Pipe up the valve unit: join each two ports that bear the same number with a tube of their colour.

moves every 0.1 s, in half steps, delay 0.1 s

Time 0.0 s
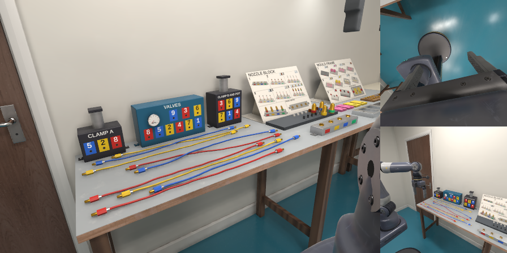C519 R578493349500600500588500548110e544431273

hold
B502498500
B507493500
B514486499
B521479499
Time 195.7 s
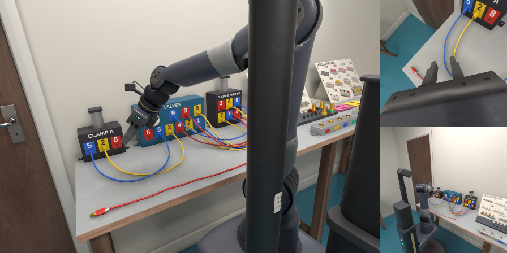C519 R444559406436577505507500600032e549486360

R465538384498452501500
R468554394497456499500
R474572407499462498500
R480582427500470500500
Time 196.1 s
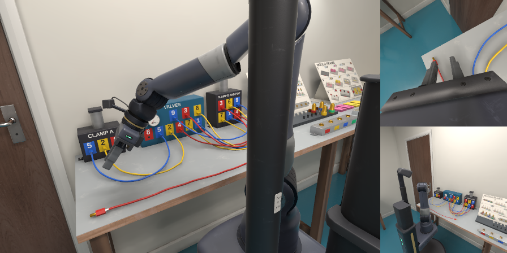C519 R436568381439577481471500596032e543486363

R489578451498480501500
R495562475498490501500
R500534491
hold
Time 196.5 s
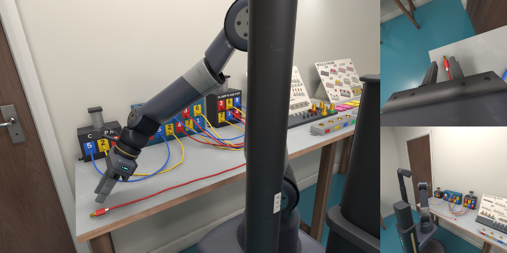C519 R433583369442576471456500590032e531487367

hold
hold
R501512502
R501524502502500499500
R501530502
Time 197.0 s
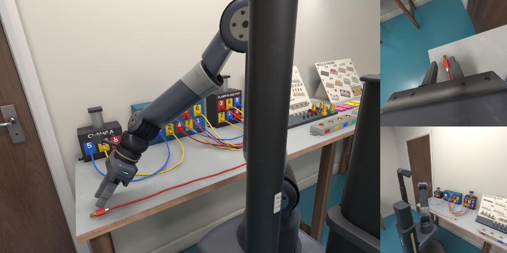C519 R433586369442576471456500590032e529487367

R501532502
R501526502
R501518502
R503508501
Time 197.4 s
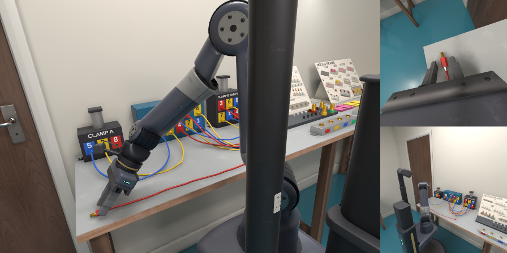C519 R432593369443577472456500590032e524488369

hold
hold
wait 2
R500500500500498500468
hold
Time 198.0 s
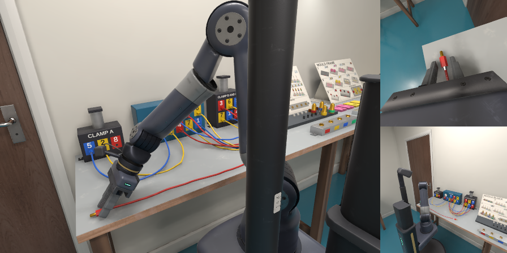C519 R433594369442577472456500590032e523488369

hold
R503498501
R501494502500502500500
R501476506500506500500
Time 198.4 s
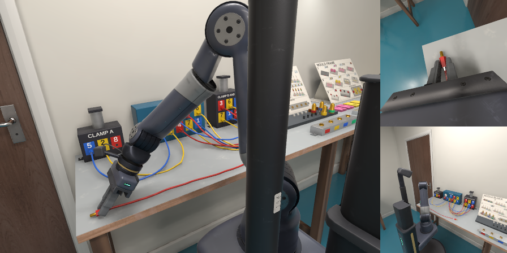C519 R432594369443577471455500590015e523488369

R500454516501512502500
R496438546501528502500
R492434576500544500500
R490448593500556500500
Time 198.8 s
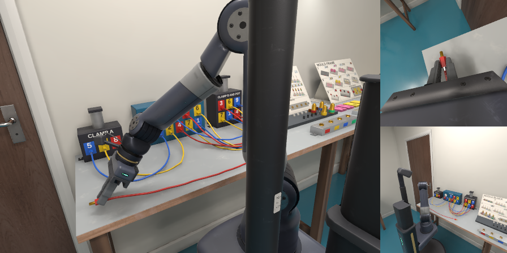C519 R432585374440577478466500594015e530487367

R490466597501560502500
R490476597499562503500
R491484590499560503500
R491492587500560500500
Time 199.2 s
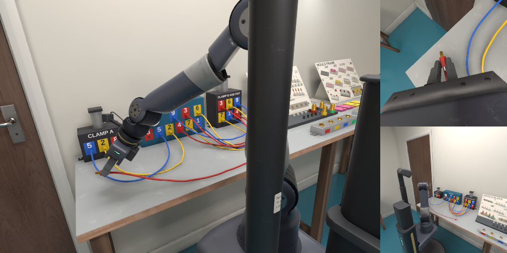C519 R430577395436577506509500600015e534486367

R491494587500560500500
R492498589500560500500
R491502594500562500500
R488508603502564499500
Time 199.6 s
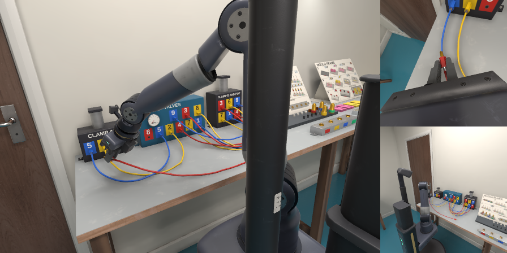C519 R428575414445577533552500585015e528487369

R486512611502564499500
R482522611500552500500
R481530606500540500500
R483534585502524499500
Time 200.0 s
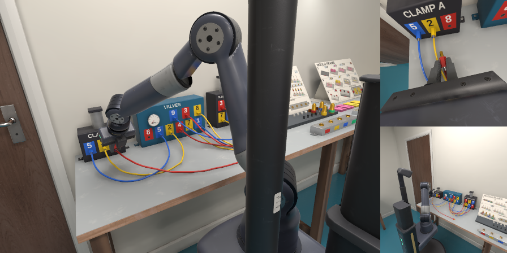C519 R424579441467577555586500552015e510494379

R485532556
R490522528
R499510510
hold
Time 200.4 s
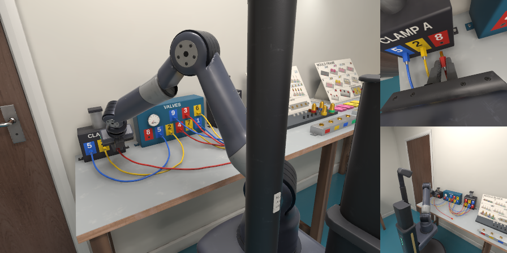C519 R421584451471576558589499546015e504498383

hold
R502498499
hold
R501498506
R501500513498500501500
R501500518
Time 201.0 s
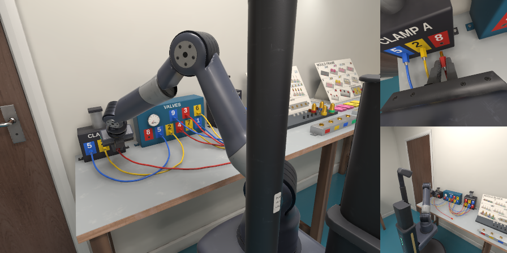C519 R421584452471576558589499546015e504498384

R501500518
R499498514
R497498511
R495498512
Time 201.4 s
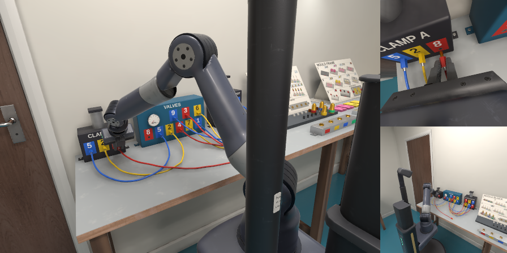C519 R421585456471577557589500546015e503499386

R495498512
R494498515
R494498517500500500500
R491498521
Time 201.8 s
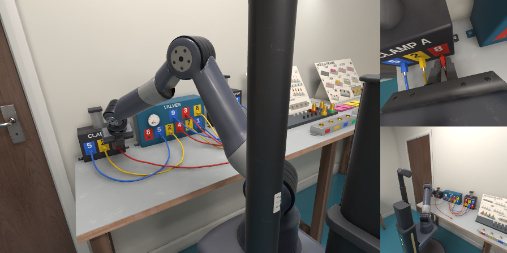C519 R419585458471577557589500546015e501501388

R487498526
R486498528
R484498532
R485498527
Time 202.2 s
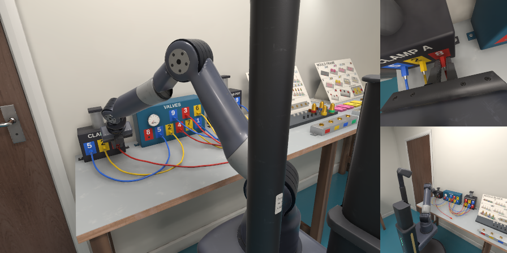C519 R418585460472579555589499545015e500502389

R487498526
R492498518
R496498509
R500498500
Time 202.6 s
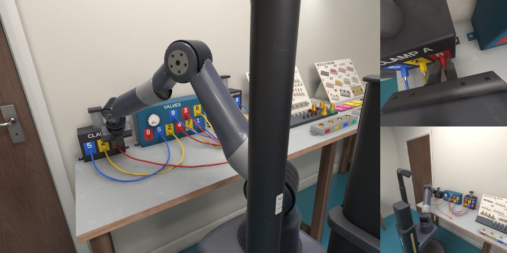C519 R418585460473579555589499545015e500502389

R505498493
R505498493
hold
R506496494
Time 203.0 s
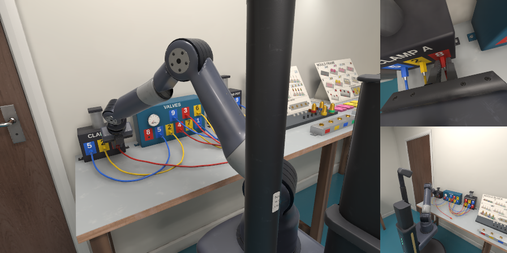C519 R418585460471577557589500545015e500501388

hold
R506498494500500500517
hold
R504496495
